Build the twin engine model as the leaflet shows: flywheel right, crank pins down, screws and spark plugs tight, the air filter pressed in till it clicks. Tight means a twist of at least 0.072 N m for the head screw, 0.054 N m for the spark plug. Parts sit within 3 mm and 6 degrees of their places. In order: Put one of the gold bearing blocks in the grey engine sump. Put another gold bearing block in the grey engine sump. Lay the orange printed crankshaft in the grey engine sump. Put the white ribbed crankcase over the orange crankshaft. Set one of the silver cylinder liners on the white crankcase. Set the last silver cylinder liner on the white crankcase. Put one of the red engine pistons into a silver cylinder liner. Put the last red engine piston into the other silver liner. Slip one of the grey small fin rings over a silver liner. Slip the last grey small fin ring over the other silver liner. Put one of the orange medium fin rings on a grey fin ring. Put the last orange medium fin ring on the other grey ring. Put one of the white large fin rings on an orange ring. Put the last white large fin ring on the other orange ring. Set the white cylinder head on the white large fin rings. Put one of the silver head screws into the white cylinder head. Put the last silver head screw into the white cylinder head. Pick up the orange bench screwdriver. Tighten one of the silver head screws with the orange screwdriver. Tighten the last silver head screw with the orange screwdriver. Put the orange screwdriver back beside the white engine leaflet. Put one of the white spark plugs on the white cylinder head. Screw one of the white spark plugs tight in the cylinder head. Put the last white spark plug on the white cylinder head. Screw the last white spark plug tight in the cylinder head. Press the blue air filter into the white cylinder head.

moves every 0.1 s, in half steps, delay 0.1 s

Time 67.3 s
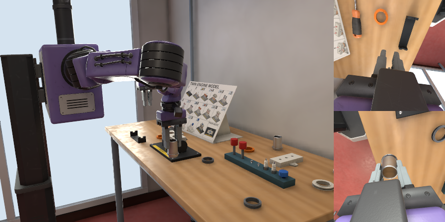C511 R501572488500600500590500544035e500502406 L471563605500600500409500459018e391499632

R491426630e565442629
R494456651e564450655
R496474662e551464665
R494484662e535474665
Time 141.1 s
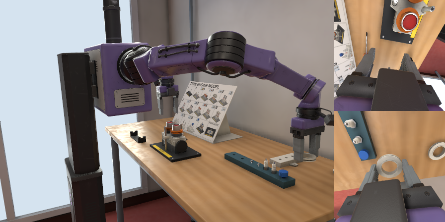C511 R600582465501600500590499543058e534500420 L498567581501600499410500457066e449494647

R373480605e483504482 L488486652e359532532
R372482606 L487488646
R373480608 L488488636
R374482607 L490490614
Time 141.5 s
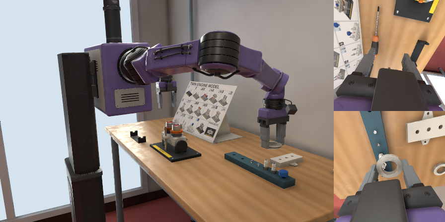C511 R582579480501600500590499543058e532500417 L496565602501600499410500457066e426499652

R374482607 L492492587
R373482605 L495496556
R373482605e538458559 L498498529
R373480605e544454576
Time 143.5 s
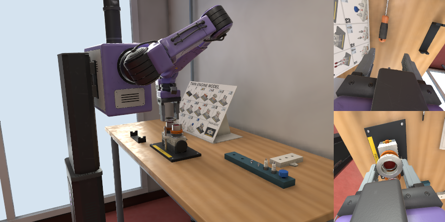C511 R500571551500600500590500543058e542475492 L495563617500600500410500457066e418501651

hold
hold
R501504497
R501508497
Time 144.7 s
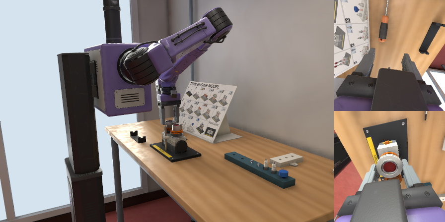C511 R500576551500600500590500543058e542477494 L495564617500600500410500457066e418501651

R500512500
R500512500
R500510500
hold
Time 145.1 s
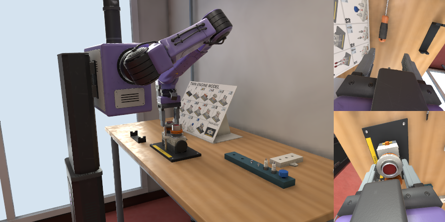C511 R500578551500600500590500543058e542478494 L495563617500600500410500457066e418501651

hold
hold
R500500500500500500500
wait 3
R500500500500500500514 L500482500
L500462500
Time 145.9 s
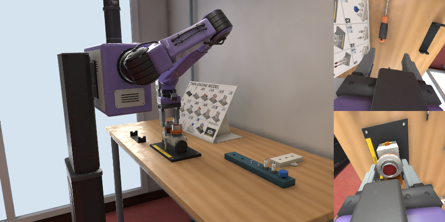C511 R499578551500600500590500543060e542478494 L495563617500600500410500457066e418501651

L500438500
R500496500 L500426500501500502500
R501478497 L501434497
R508456493 L501450497
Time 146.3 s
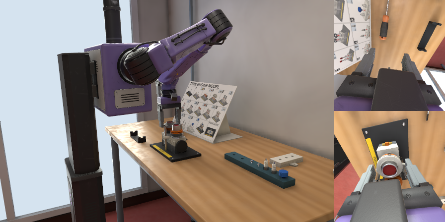C511 R499578551500600500590500543072e542477494 L495553617500600500410500457066e418498651

R538446474 L500472500
R572450449e519484397 L500486500
R603472427e529504366
R620494412e527522355
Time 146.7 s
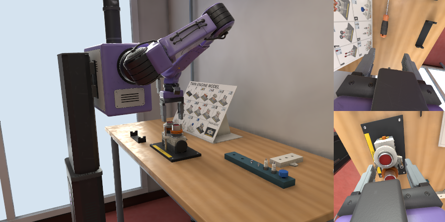C511 R507569546500600500590500543072e545474479 L495549617500600500410500457066e418497651

R628510406e518534354
R630516405e507540355
R628516406e495544362
R630516405e485548370
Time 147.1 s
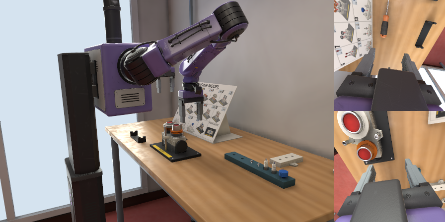C511 R530571529499600501590500543072e547480454 L495548617500600500410500457066e418496651

R632518404e477548384
R632518404e472548396
R632518404e470546411
R633518405e472544426
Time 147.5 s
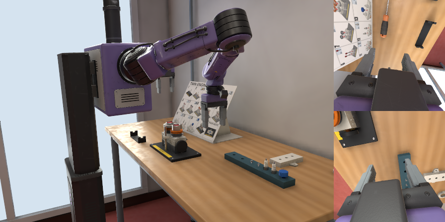C511 R550573515499600501590500543072e542488435 L495548617500600500410500457066e418496651

R633518405e474538443
R632518404e478536453
R632516404e484530468
R632516404e492524482
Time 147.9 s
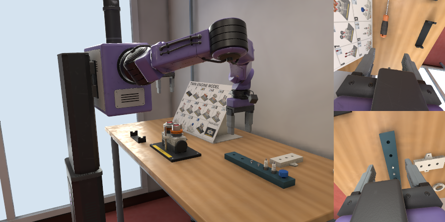C511 R574576498499600501590500543072e538495426 L495548617500600500410500457066e418497651

R632516404e499516494
R633516405e508516507
R633516405
R633518405
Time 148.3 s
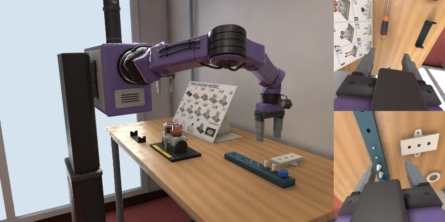C511 R596578482499600501590501543072e539497426 L495548617500600500410500457066e418497651

R632520404498500497500
R629524407
R611544420
R587564439
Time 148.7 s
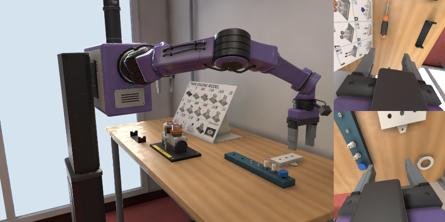C511 R617583467499600501590500543072e545500435 L495548617500600500410500457066e418497651

R554572462
R528562481
R510540494
hold
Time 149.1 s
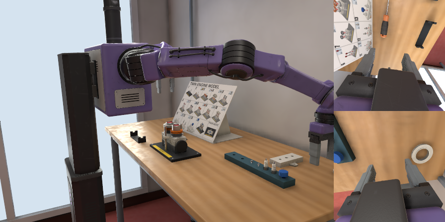C511 R624592462500600500590500543072e549507442 L495548617500600500410500457066e418497651

hold
hold
hold
B501500500
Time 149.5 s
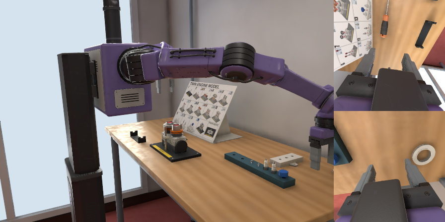C511 R624594462500600500590500543072e549507442 L495548617500600500410500457066e418497651

B510500500
B525500500
B539500500
B547500499
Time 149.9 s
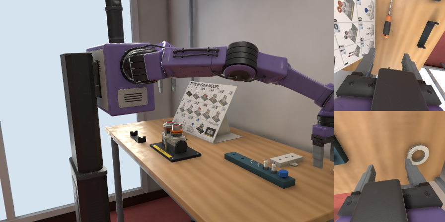C511 R631593466501600500590499543072e557507446 L502548620500600501410501457066e426497655

B546500499
B537500499
B520500500
hold
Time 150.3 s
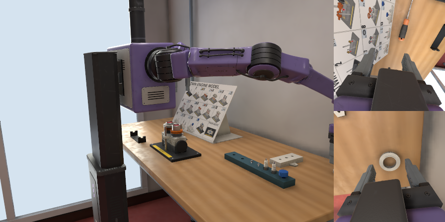C511 R647595473500600500590500543072e570507453 L518549628499600500410499457066e440497662

hold
hold
hold
hold
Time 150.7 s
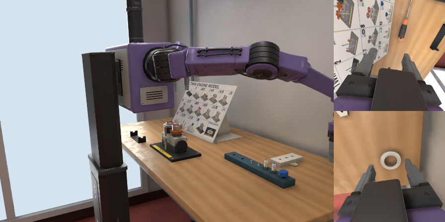C511 R645594472501600500590499543072e570507453 L516548627500600500410500457066e440497662

R503502501
hold
hold
hold
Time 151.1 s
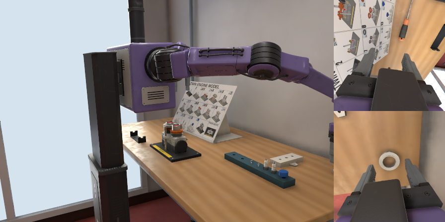C511 R645594472501600500590499543072e570507453 L516548627500600500410500457066e440497662

hold
R504514495500500500506
R504528491
R503544489
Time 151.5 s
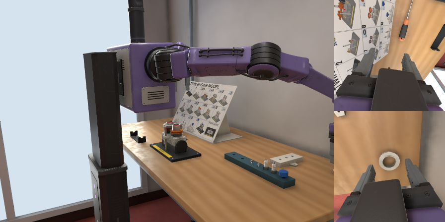C511 R646596472500600500590500543078e570508453 L517549628500600500410500457066e440497662

R502552492
R503550498
R503538498
R502522499500500500500
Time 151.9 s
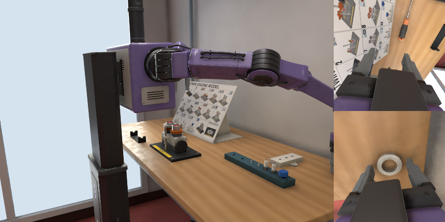C511 R646604471500600500590500543078e571513457 L517548628500600500410500457066e440497662

hold
hold
hold
hold
R500500500500500500460
